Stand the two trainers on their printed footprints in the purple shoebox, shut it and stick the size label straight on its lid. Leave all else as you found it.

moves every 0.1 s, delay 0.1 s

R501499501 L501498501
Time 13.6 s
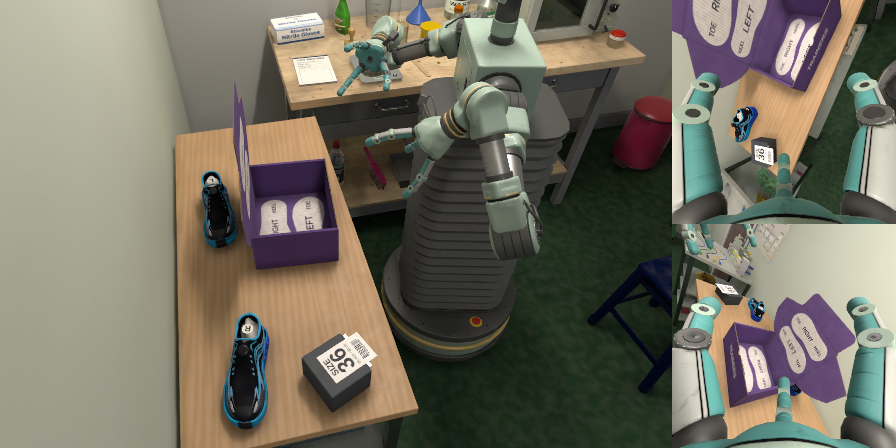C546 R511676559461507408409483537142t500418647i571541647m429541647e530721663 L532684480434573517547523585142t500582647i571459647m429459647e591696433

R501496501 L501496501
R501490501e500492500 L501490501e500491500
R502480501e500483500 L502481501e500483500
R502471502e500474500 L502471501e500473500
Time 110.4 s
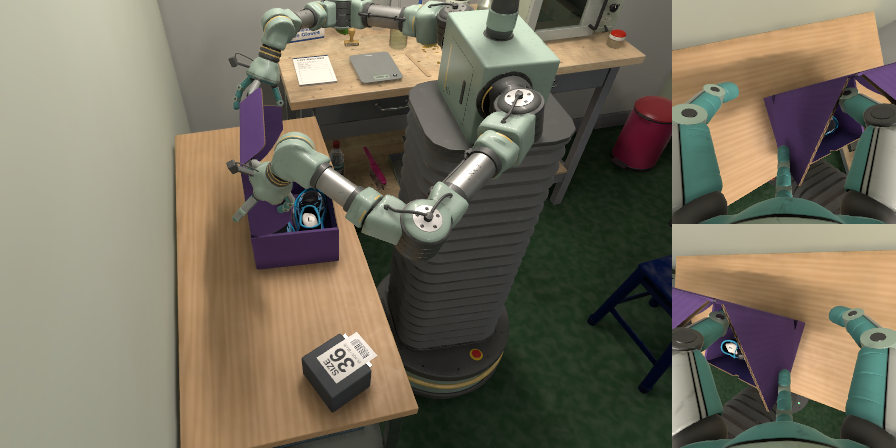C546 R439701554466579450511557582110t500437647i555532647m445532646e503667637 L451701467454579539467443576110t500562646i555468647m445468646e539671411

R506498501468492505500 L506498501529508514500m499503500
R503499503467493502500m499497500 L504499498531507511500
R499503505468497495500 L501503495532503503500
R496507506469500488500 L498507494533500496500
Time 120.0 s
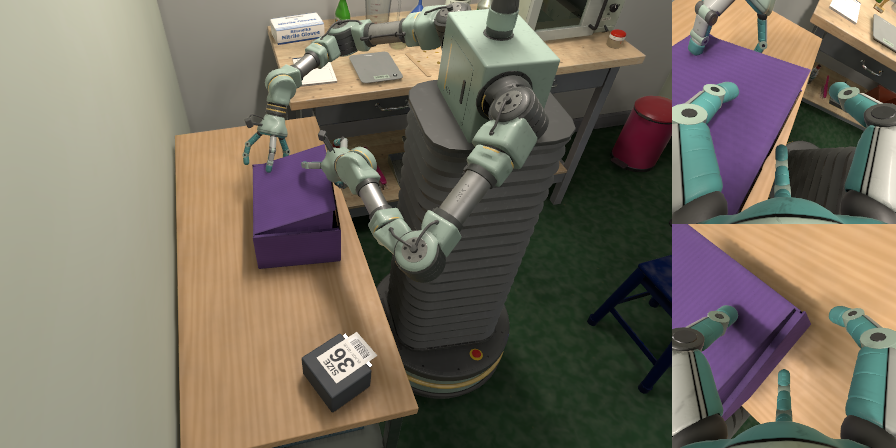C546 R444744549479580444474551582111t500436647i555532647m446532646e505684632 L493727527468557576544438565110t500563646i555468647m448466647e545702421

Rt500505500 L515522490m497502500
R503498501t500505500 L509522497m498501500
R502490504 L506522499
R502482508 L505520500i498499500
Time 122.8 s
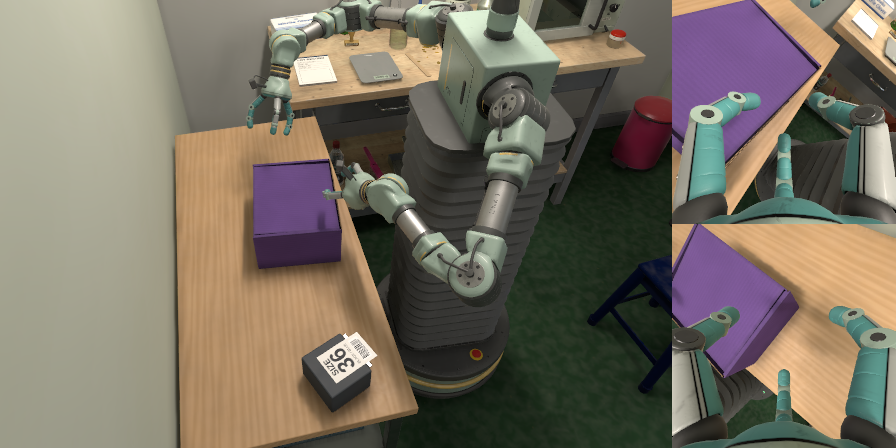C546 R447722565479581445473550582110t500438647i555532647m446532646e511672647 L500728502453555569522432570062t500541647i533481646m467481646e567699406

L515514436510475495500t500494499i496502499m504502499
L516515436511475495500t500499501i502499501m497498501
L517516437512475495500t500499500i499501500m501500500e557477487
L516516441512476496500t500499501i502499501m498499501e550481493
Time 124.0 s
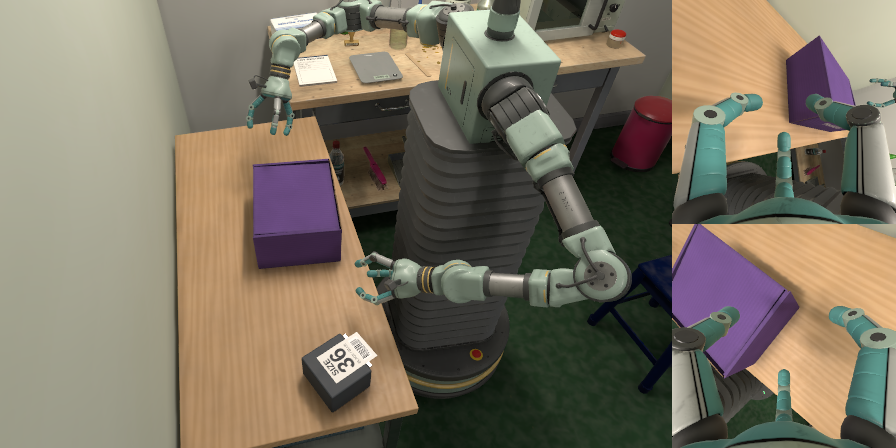C546 R447722565479581445473550582110t500438647i555532647m446532646e511672647 L516746438413538533468408520057t500537646i531482647m469482647e628691403

L518522439520476502500
L516522442519477503500
L513518450517481504500
L511514461513485503500
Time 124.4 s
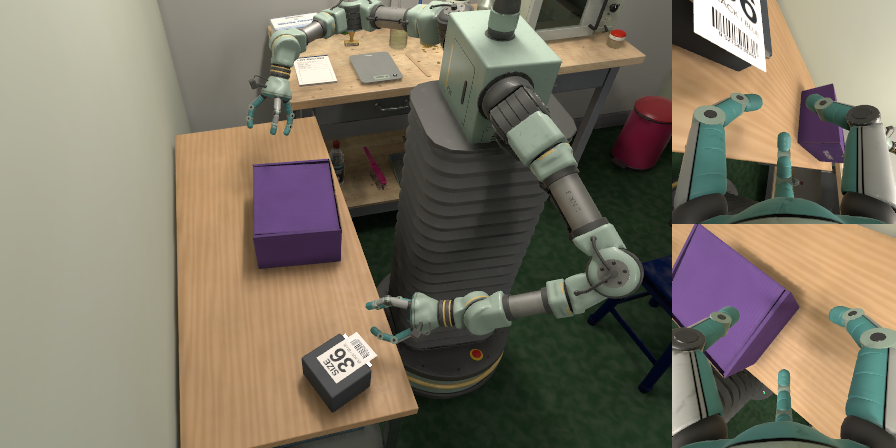C546 R447722565479581445473550582110t500438647i555532647m446532646e511672646 L521753418406530517468405492057t500537646i532482647m469482647e632692405

L507508476508491502500
hold
hold
hold
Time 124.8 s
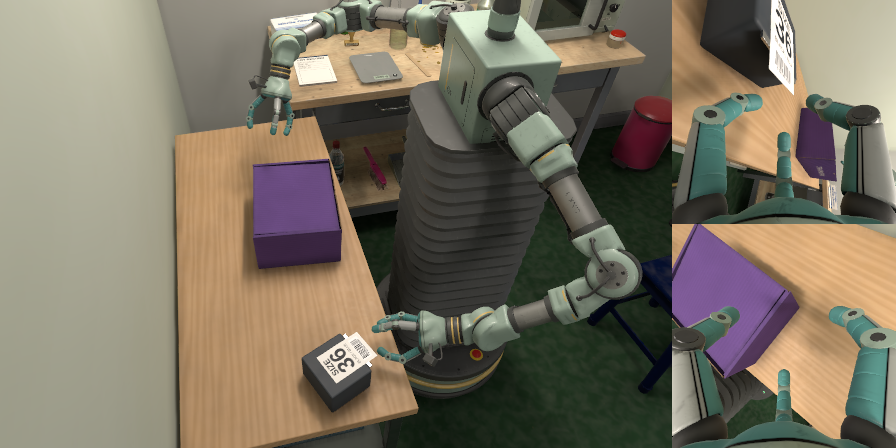C546 R447722565479581445473550582110t500438647i555532647m446532646e511672646 L523756410404526510472406479057t500537646i532482647m469482647e632694406

hold
hold
hold
L500498501
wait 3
L497499498t500495500i495502500m504503500
L493499494
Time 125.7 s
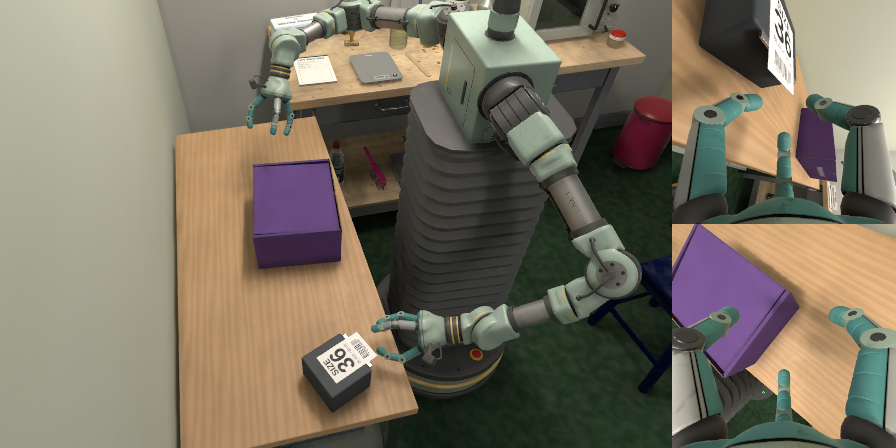C546 R447722565479581445473550582110t500438647i555532647m446532646e511672646 L523756410404527510472406480055t500536646i531482647m469482647e632694406

L486500488t500495500i495503500m505502500
L481500485500499500500t500495500i496503500m505502500
L480501485t500495500i496503500m505502500
L484500488t500495500i496503500m504503500
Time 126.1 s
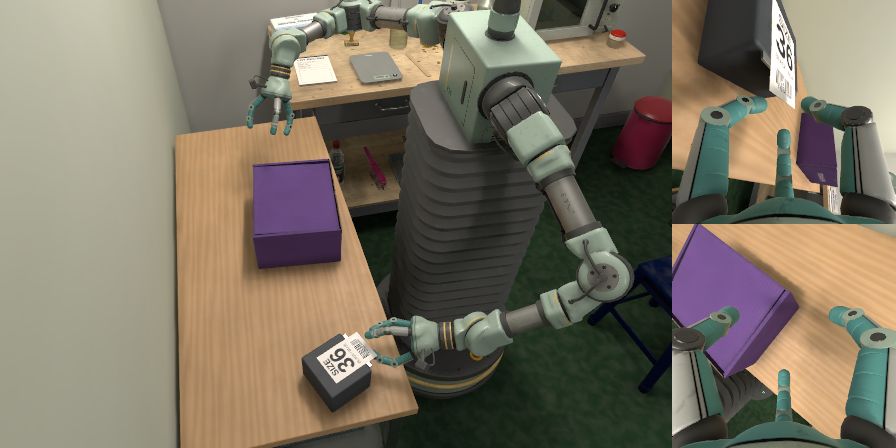C546 R447722565479581445473550583110t500438647i555532647m446532646e511672646 L517757405404526509472406479042t500529646i525486647m475485647e626695404

L491499493t500495500i495503500m504503500
Lt500495500i495503500m504503500
L500497500t500495500i495502500m505502500
Lt500495500i495503500m505502500
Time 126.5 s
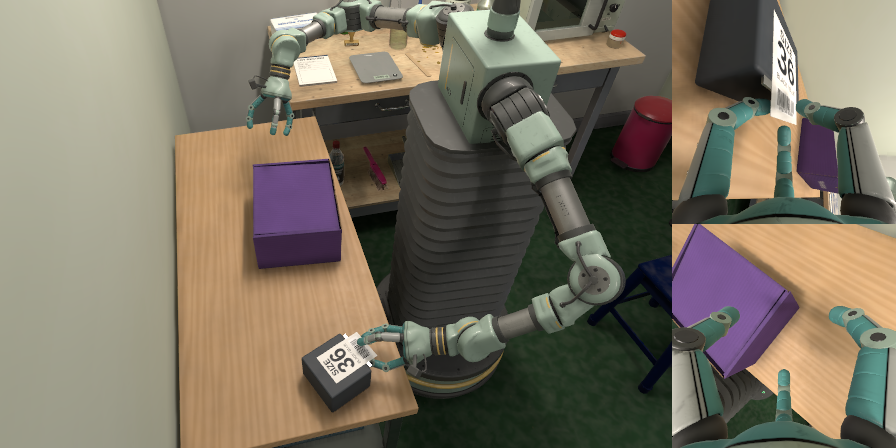C546 R447722565479581445473550582110t500438647i555532647m446532646e511672646 L514757403404526509472406479030t500523646i520489647m480489647e624695403

L500496500t500495500i495503500m505503500
L499497500t500495500i495503500m504503500
L499496500t500495500i495503500m505503500
Lt500495500i495503500m505503500
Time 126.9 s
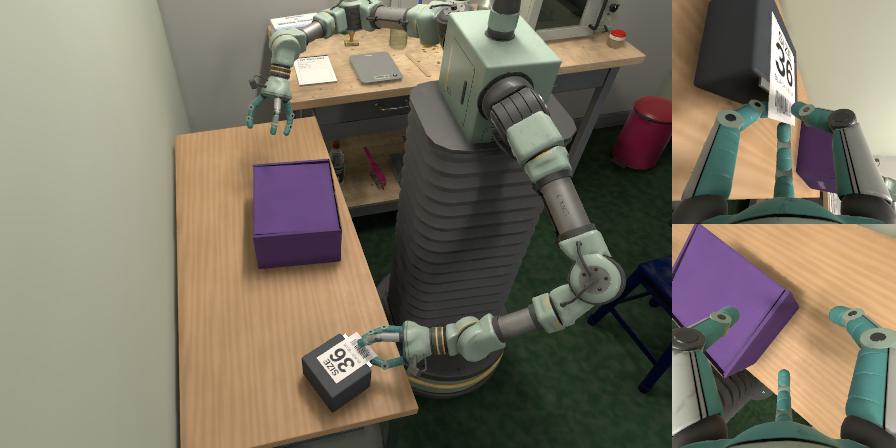C546 R447722565479581445473550583110t500438647i555532647m446532646e511672646 L514756403404527509472406479019t500517647i515492647m485491647e624694403

L500496500t500495500i495503500m505503500
L500496500t500495500i495503500m505503500
Lt500495500i495503500m505503500
L500497500t500495500i495503499m505503499
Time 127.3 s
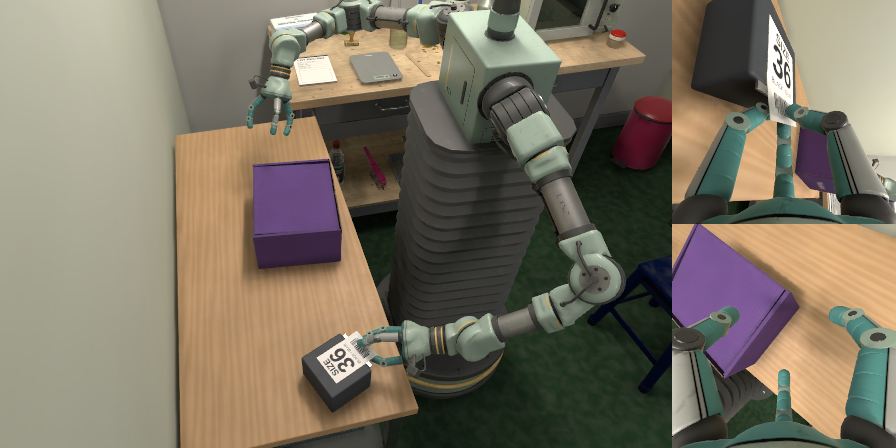C546 R447722565479581445473550582110t500438647i555532647m446532646e511672646 L513755403404527509472406479005t500511647i509495647m490494647e623694403

Lt500501500i495503499m506503499
Lt500497498i496502498m505504497
Lt500492495i491506493m510506493
L500497500t500487493i485508489m516509489
